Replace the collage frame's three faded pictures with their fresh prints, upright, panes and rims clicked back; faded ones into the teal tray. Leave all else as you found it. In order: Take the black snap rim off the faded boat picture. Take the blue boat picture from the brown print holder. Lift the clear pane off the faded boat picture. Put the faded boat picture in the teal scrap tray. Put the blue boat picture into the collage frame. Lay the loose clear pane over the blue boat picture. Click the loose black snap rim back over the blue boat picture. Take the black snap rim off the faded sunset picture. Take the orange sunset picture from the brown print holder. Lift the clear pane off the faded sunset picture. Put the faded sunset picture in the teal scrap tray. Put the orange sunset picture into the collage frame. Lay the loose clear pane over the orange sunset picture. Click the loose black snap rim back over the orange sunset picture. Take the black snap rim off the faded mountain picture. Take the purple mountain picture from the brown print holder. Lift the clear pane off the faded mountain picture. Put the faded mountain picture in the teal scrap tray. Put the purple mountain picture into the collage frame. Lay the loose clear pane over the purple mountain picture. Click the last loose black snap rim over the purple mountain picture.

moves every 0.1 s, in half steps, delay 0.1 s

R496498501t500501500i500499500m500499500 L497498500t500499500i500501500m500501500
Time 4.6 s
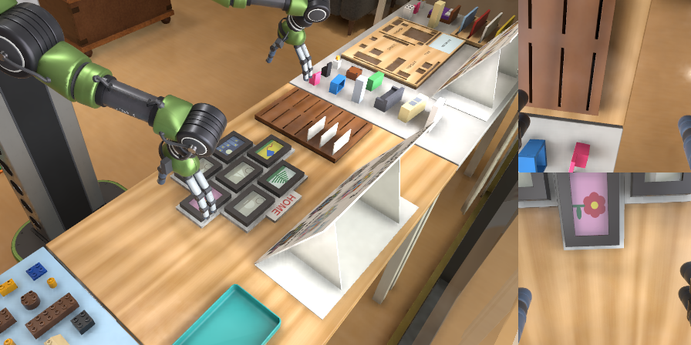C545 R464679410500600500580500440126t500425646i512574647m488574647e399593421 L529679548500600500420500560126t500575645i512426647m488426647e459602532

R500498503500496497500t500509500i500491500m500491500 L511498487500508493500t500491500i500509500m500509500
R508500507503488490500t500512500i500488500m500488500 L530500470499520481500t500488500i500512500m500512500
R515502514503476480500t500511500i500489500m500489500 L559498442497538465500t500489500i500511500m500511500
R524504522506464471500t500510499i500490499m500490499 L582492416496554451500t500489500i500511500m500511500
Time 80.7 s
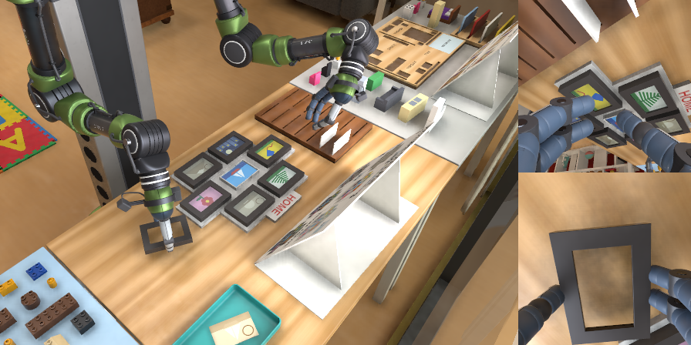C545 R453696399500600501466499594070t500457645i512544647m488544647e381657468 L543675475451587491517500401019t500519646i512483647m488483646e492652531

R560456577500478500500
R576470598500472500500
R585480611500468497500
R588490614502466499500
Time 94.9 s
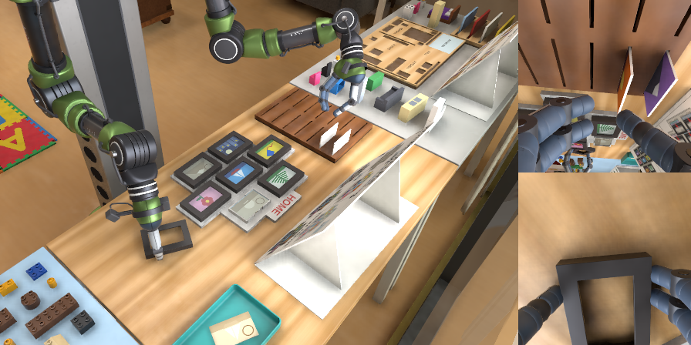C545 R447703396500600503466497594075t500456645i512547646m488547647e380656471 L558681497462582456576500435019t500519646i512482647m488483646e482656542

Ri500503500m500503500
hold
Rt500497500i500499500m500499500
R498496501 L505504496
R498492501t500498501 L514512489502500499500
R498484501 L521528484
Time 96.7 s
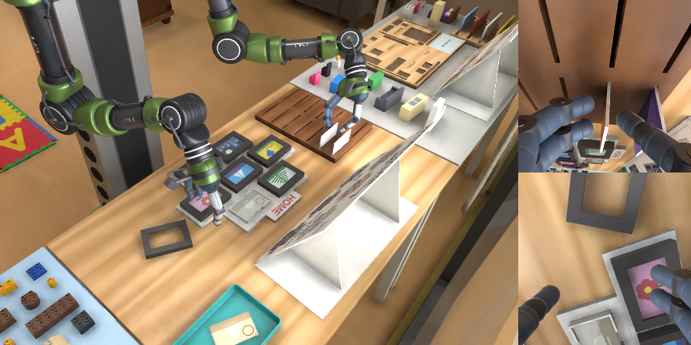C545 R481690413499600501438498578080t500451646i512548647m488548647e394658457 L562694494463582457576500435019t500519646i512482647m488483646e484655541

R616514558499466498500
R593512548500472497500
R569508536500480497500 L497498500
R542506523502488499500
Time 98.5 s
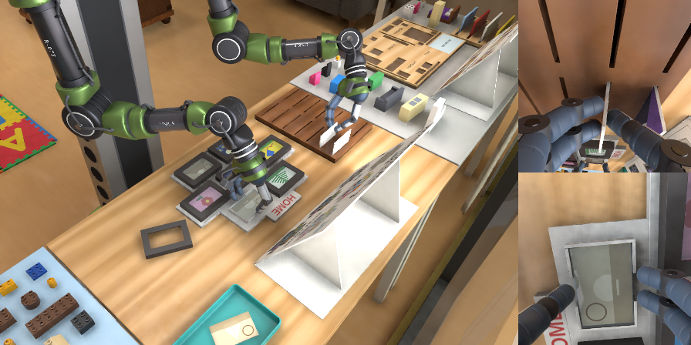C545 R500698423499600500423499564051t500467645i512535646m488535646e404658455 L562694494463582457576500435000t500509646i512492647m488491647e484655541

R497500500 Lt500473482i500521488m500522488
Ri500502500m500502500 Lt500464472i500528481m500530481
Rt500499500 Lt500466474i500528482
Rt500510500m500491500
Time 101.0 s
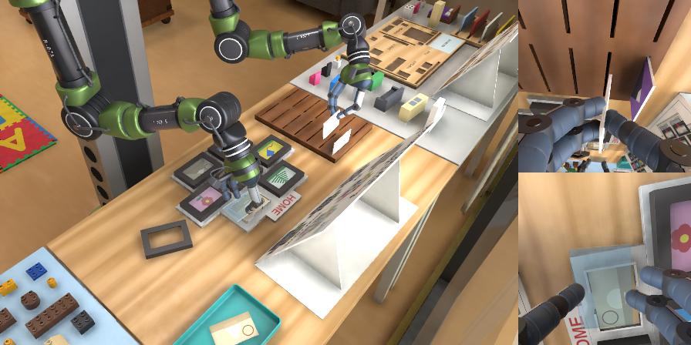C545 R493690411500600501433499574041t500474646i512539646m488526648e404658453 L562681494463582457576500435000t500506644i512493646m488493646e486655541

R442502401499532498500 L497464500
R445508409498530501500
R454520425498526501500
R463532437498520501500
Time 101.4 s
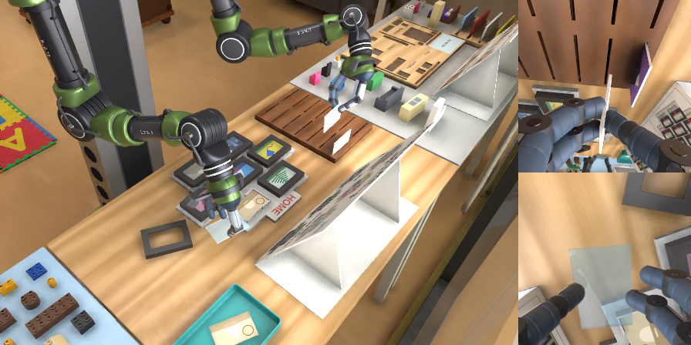C545 R485691396500600501446499584041t500474646i512539646m488526648e403658452 L562677494463582457576500435000t500506644i512493646m488493646e487655541

R475544459497514500500
R485550476
R491548492
R496542498
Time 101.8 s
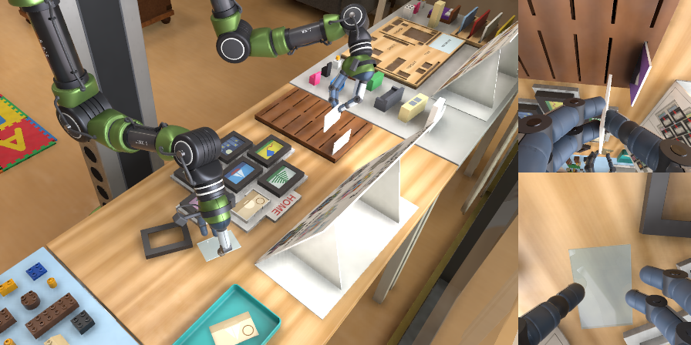C545 R482698390500600500452500588041t500474646i512539646m488526648e402658452 L562677494463582457576500435000t500506644i512493646m488493646e487655541

R497532500
R497524500
hold
hold
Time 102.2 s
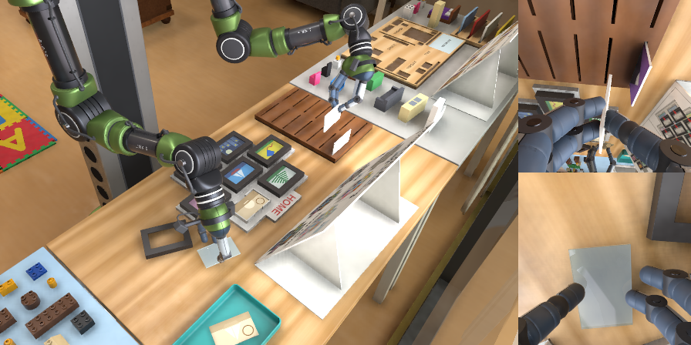C545 R482703390500600500452500588041t500474646i512539646m488526648e401658453 L562677494463582457576500435000t500506644i512493646m488493646e487655541

R498502501
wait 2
Rt500501500m500498499
Rt500500501m500499500 Li500529482m500531480
R498496501t500498500i500502500m500502500
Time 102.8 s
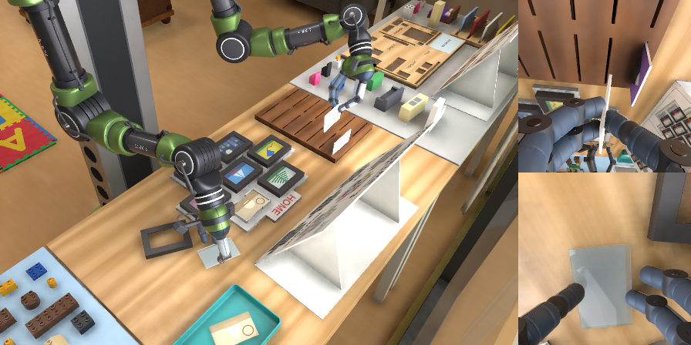C545 R482703390500600500452500588042t500473646i512539646m488525648e401658453 L562677494463582457576500435000t500506644i512493646m488493646e487655541

R498490501t500497500i500503500m500503500
R498480501t500496499i500505500m500505500
R498468501t500488499i500510500m500515499 L498498501
R500454500i500507500m500513499
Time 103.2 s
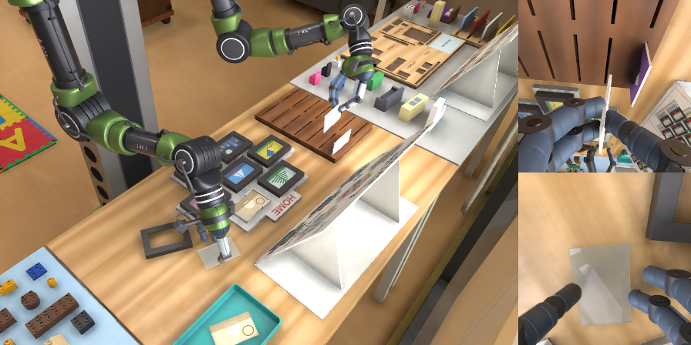C545 R482701390500600499452501588052t500468646i512544646m488531648e402658452 L562677494463582457576500435000t500506644i512493646m488493646e487655541

R502444506500498500500i500503500m500509499
R514442529500490500500i500497500m500503499
R530448557501482502500i500495500
R547464587503472500500i500493500
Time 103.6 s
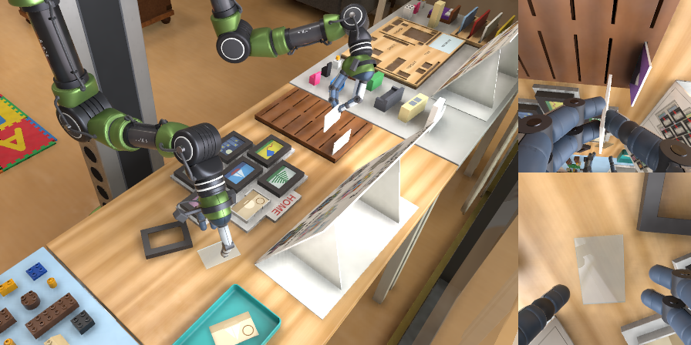C545 R484692394500600499448501586065t500460645i512545646m488540647e403658452 L562677494463582457576500435000t500506644i512493646m488493646e487655541

R556478603503466500500i500494500m500499500
R560494610503464500500
R558504609503466500500 Lt500468478
R552510596503470500500
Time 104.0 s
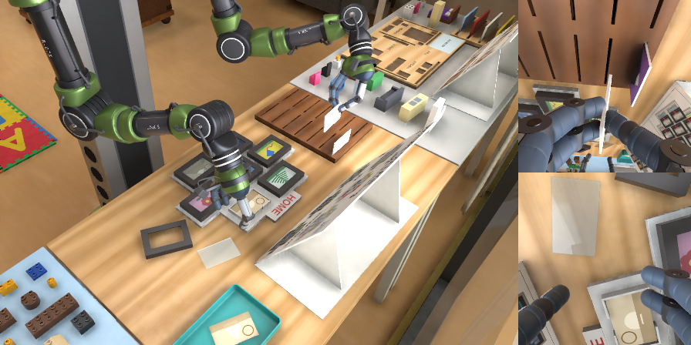C545 R493690410499600500434499575062t500460645i512540646m488539647e404658453 L562677494463582457576500435000t500506644i512493646m488493646e487655541

R544510582502474499500
R531508562502480499500
R522506543500486500500
R511504524500492500500
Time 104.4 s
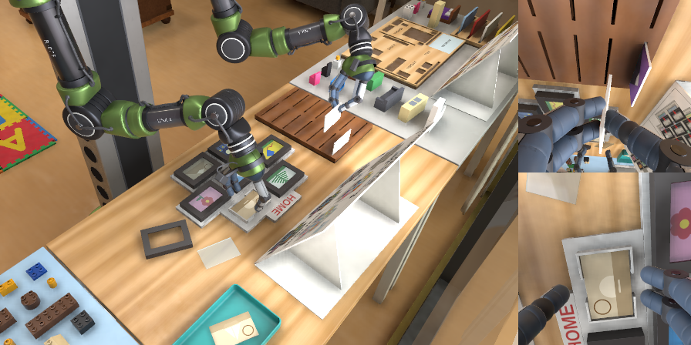C545 R499692421499600500425499566062t500460645i512539646m488539647e405657454 L562677494463582457576500435000t500506644i512493646m488493646e487655541

hold
R501500504
R498500501
hold
hold
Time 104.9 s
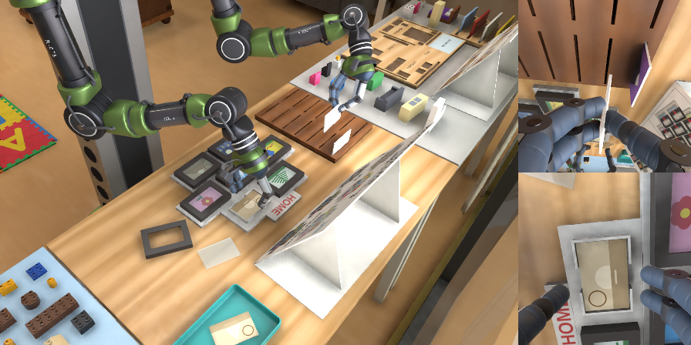C545 R500692423499600500424499565062t500460645i512539646m488539647e406657454 L562677494463582457576500435000t500506644i512493646m488493646e487655541

R497512500
R497524500502500499500
R497534500
R497534500
R497528500
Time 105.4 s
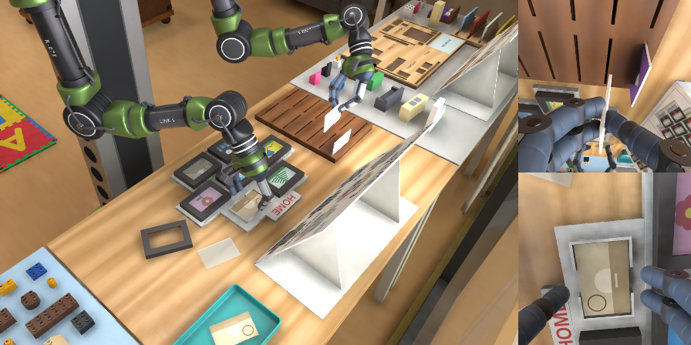C545 R500696423499600501424499565062t500460645i512539646m488539647e405658455 L562677494463582457576500435000t500506644i512493646m488493646e487655541

R498522501 Lt500469479i500529481m500531479
hold
R498506501
hold
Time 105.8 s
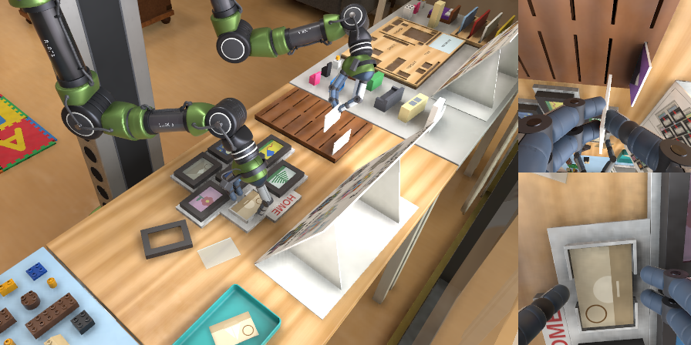C545 R500699423499600501424499565062t500460645i512539646m488539647e404658455 L562677494463582457576500435000t500506644i512493646m488493646e487655541

hold
hold
Rt500509500m500491500
Rt500516500m500482500
hold
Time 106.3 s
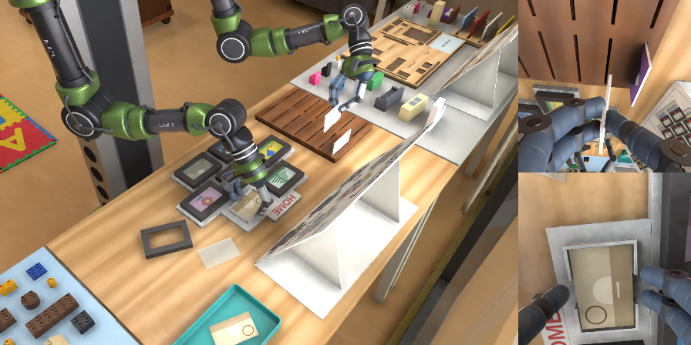C545 R500699423499600501424499565056t500464645i512539646m488535647e404658455 L562677494463582457576500435000t500506644i512493646m488493646e487655541

Rt500509500
Rt500505500m500492499
Rt500507500m500488498
Rt500509500m500484497
Rt500511499m500480495
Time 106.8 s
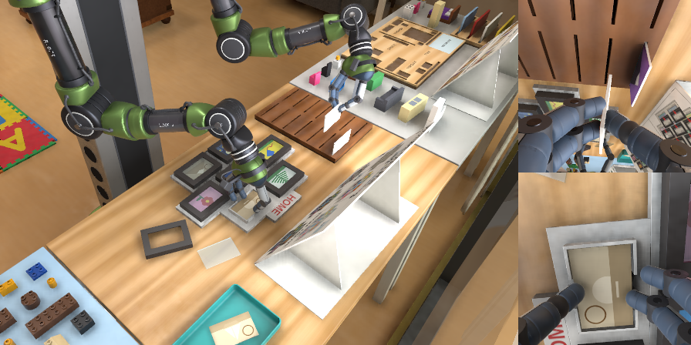C545 R500699423499600501424499565042t500474646i512539646m488526648e404658455 L562677494463582457576500435000t500506644i512493646m488493646e487655541

Rt500512497m500476492
Rt500514495m500474491
Rt500515493
hold
hold
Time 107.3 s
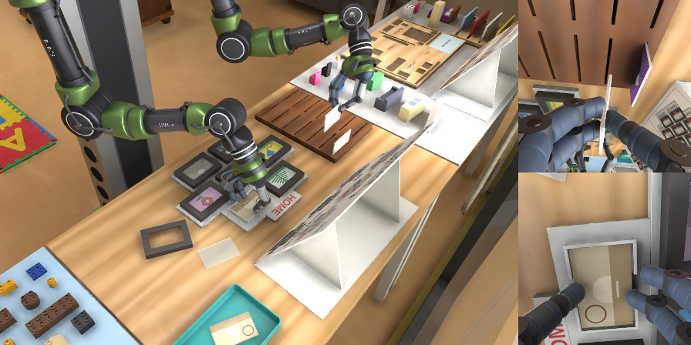C545 R500699423499600501424499565042t500474646i512539646m488526648e404658455 L562677494463582457576500435000t500506644i512493646m488493646e487655541

hold
R497496500
R497490500
R497480500
R497470500
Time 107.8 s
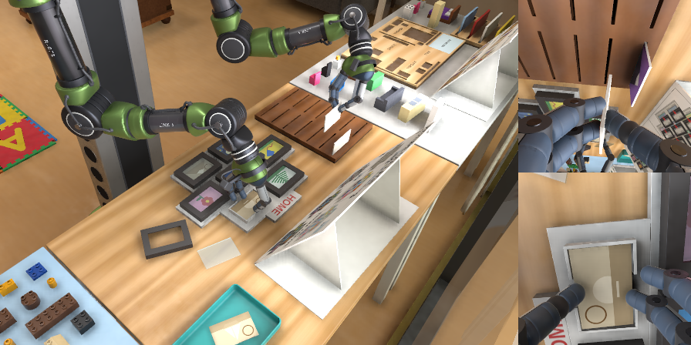C545 R500698423499600501424499565042t500474645i512539646m488526649e404658455 L562677494463582457576500435000t500506644i512493646m488493646e487655541

R493458490
R489450476500504500500
R474456442500510500500
R463468410500514500500
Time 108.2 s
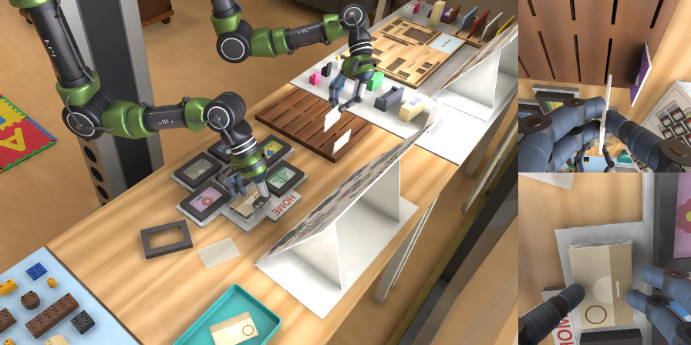C545 R499692421500600501424499565042t500474645i512539646m488526649e405657454 L562677494463582457576500435000t500506644i512493646m488493646e487655541

R450482383500520500500
R445492369498522501500
R442496361498522501500
R442498359498522501500
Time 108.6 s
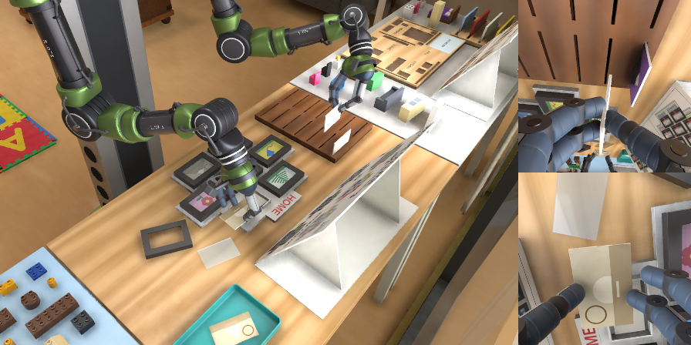C545 R492689403500600501431499573042t500474645i512539646m488526649e406657451 L562677494463582457576500435000t500506644i512493646m488493646e487655541

R451498357497522500500
R460498355497524500500
R476500354497524500500
R492500352497524500500
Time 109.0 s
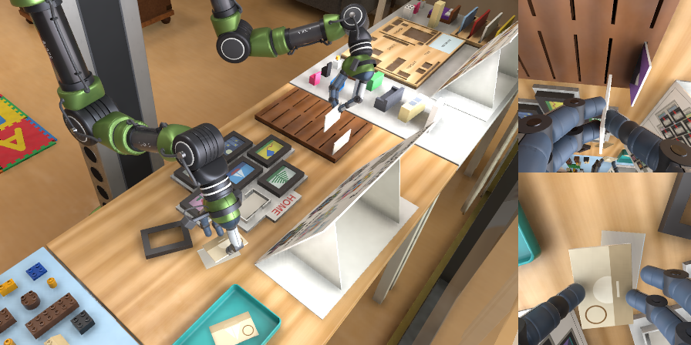C545 R485689380500600501441499581042t500474645i512539646m488526649e410656444 L562677494463582457576500435000t500506644i512493646m488493646e487655541

R512500352497524500500 Lt500470480i500530480m500532479
R526498358497522500500
R533498373497520500500
R534496392499518498500
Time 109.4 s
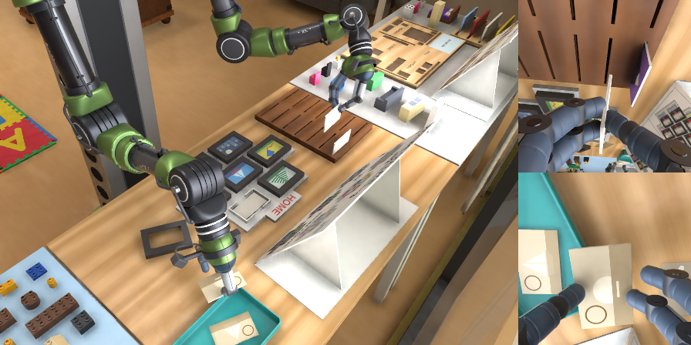C545 R487690357500600501452499588042t500474645i512539646m488526649e420650430 L562677494463582457576500435000t500506644i512494646m488493646e487655541

R527498420499514498500
R520496443
R509498468
hold
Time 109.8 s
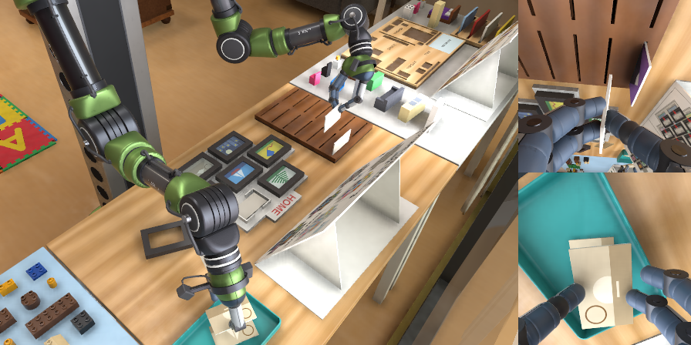C545 R492690344500600501458499591042t500474645i512539646m488526649e426645422 L562677494463582457576500435000t500506644i512494646m488493646e487655541

hold
R500498500
hold
hold
R498498501500502500500
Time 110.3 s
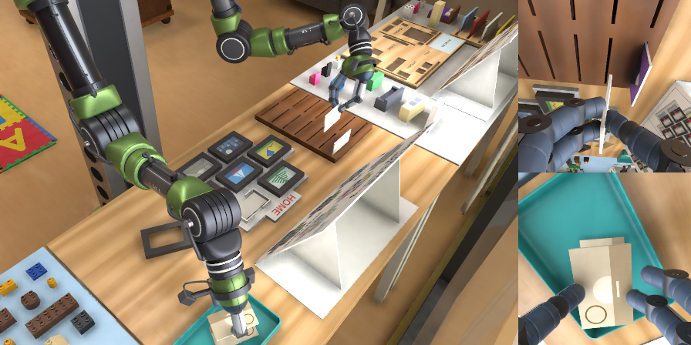C545 R492689343500600500458500591042t500474645i512539646m488526649e427645422 L562677494463582457576500435000t500506644i512494646m488493646e487655541

R498500501
R500512500503502500500
R500524500505500504500
R500538497508500504500
R500544497508500504500
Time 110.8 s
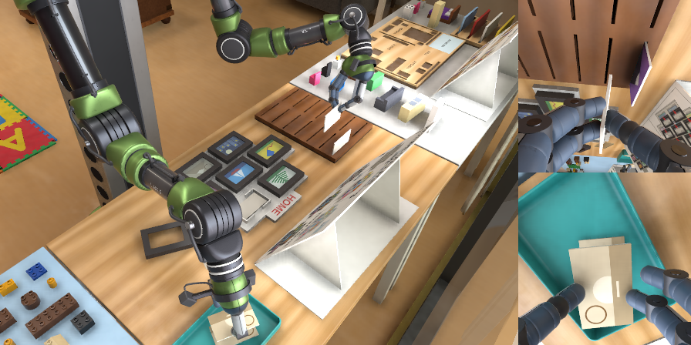C545 R493692343499600502459498591042t500474645i512539646m488526649e428644421 L562677494463582457576500435000t500506644i512494646m488493646e487655541

R499542498
R498536501
R497528502
R497520502
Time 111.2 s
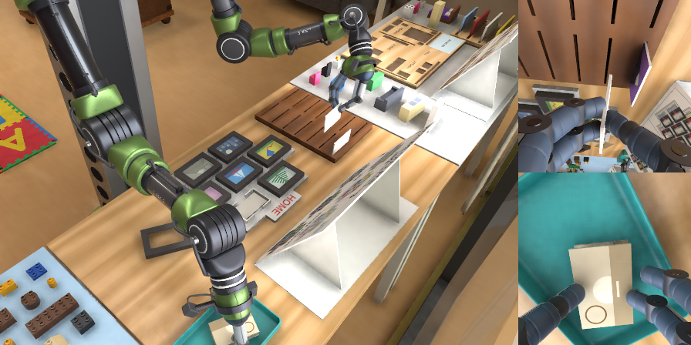C545 R493698342498600505459495591042t500474645i512539646m488526649e428644420 L562677494463582457576500435000t500506644i512494646m488493646e487655541

R498512501
hold
hold
hold
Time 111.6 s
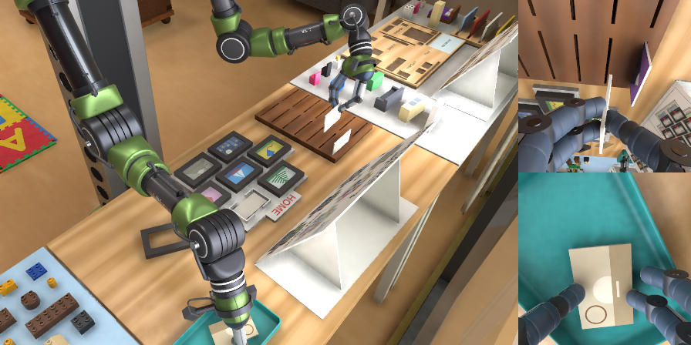C545 R493701343498600505459495591042t500474645i512539646m488526649e428644420 L562677494463582457576500435000t500506644i512494646m488493646e487655541

hold
Rt500501500m500497499
Rt500499500m500499500
R498488501t500498500i500502500m500502500
R497474502t500497500i500503500m500503500
R496454505t500491500i500507500m500509499
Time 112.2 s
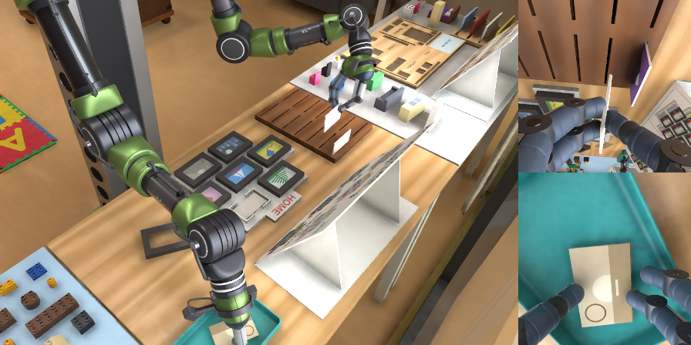C545 R493699343498600505459495591044t500472645i512540646m488527649e428644420 L562677494463582457576500435000t500506644i512494646m488493646e487655541

R494438512t500488500i500509500m500514498
R486428535i500505500m500511498
R475426564t500494500i500501500
R466432595i500496500
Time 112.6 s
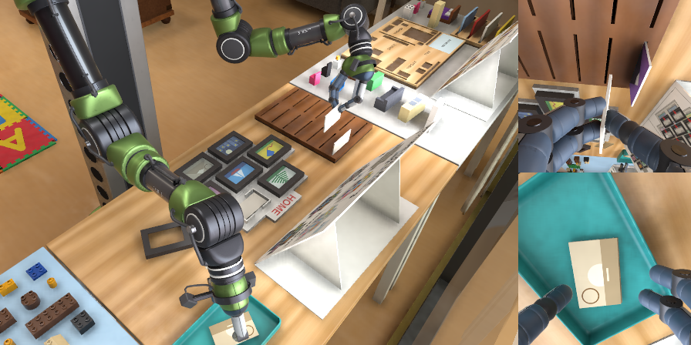C545 R491689347498600504459495591065t500461645i512547647m488539647e426646423 L562677494463582457576500435000t500506644i512494646m488493646e487655541

R460438617500498500500i500494500m500501500
R461448631495492496500i500493500m500499500
R468454641487484492500m500499500
R483464648478476487500
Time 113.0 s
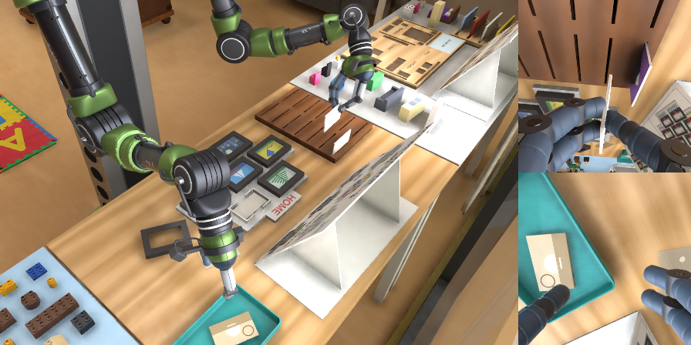C545 R485680365500600501456499590062t500460645i512541647m488539647e417653436 L562677494463582457576500435000t500506644i512494646m488493646e487655541

R498470648474470485500 L497498500
R517476650470466483500 L490500493502498506500
R531482646468464481500 L478500481504498515500
R543486645468464481500 L465504466506496525500
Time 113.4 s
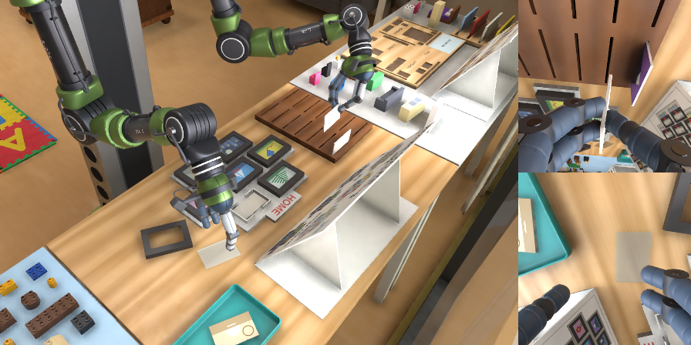C545 R487676388510598486442517580062t500460645i512540647m488539647e403658452 L561677493461582457576503436000t500506644i512494646m488493646e487655541

R546490643468464481500 L453504453509494536500t500470481m500532478
R548492641468464481500 L444506445511492542500
R550492640468464481500 L437506439512492546500
R551492642467464479500 L436506438513490548500
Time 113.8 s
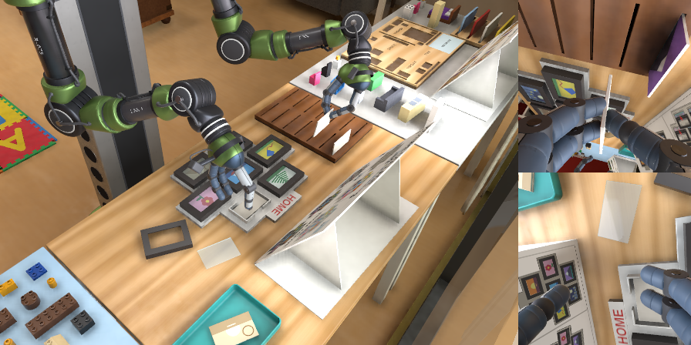C545 R495675410524593472431537563062t500460645i512540647m488539647e391658458 L553678485446574460576522439000t500507644i512494646m488493646e488654538

R551492642467464479500 L435506439513490548500
R551492642467464479500 L436506438513490548500
R552494641468464481500 L435508439513492548500
R551494639468464481500 L436508438513492548500
